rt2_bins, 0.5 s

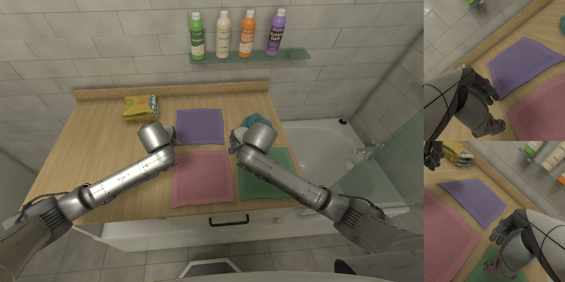R 566 -146 960, -1 -1 -100, 99 16 -1, 40, tips 14 24 134, 25 79 135, 6 81 135, -11 80 132. L 602 117 959, 0 0 -100, -100 0 0, 38, tips 14 -24 135, 24 -78 135, 6 -78 135, -12 -79 131. Base. Head -5 52. Camera 130 -6 1594, 61 -5 -79, -8 -100 0

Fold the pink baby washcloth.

0 153 157 87 128 126 104 170 128 127 128 128 126 128 128 126 128 128 127 128 131 126 87 128 127 128 165 128 128 128 128 128 128 128 128 128 128 128 128 128 128 128 128 128
